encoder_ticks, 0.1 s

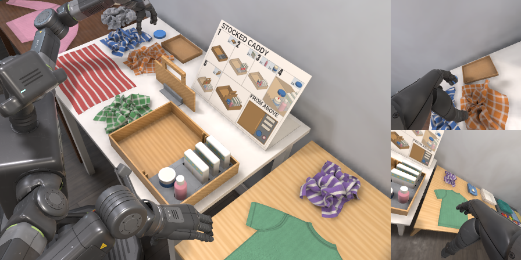R joints 48 118 -8 119 113 -71 23, 359 -401 1077, 0 0 -100, 100 0 0, 96, tips 15 -12 123, 21 106 124, 4 106 125, -13 107 122, -28 104 102. L joints 127 76 -92 92 68 -91 49, 504 529 1017, -1 -1 -100, -78 -63 1, 76, tips 15 -1 125, 24 -92 125, 6 -92 126, -10 -41 66, -21 -39 60. Torso joints 175. Base. Camera 281 -717 1805, 22 62 -76, 94 -33 1
2589,3396,1962,3400,3333,1238,2309,96,15,-12,123,21,106,124,4,106,125,-13,107,122,-28,104,102,3492,2918,1002,3093,2821,1008,2609,76,15,-1,125,24,-92,125,6,-92,126,-10,-41,66,-21,-39,60,175,0,0,2048

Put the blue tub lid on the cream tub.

2589,3396,1962,3399,3333,1238,2309,96,15,-12,123,21,106,124,4,106,125,-13,107,122,-28,104,102,3459,2898,999,2984,2795,1060,2570,76,15,-1,125,24,-92,125,6,-93,126,-10,-41,66,-21,-39,60,175,0,0,2048
